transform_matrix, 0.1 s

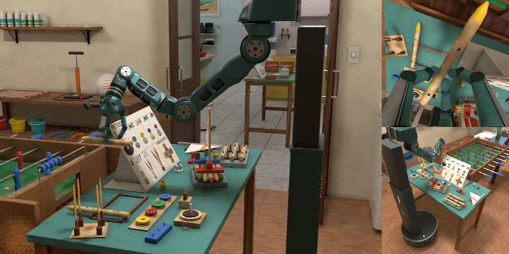R 581 165 235, 3 8 -100, -21 -97 -9, 20, tips 0 -25 153, 13 7 150, -13 7 150. Base. Camera -168 1637 668, 28 -93 -23, -96 -29 -1
matrix: 0.977 -0.213 0.029 0.581 -0.215 -0.973 0.084 0.165 0.010 -0.088 -0.996 0.235; gripper: 0.020; thumb: 0.000 -0.025 0.153; index: 0.013 0.007 0.150; middle: -0.013 0.007 0.150
base: 0.000 0.000 0.000

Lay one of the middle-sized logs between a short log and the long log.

matrix: 0.953 -0.289 0.087 0.587 -0.295 -0.953 0.068 0.136 0.063 -0.091 -0.994 0.283; gripper: 0.005; thumb: 0.000 -0.011 0.147; index: 0.006 0.004 0.146; middle: -0.003 0.002 0.145
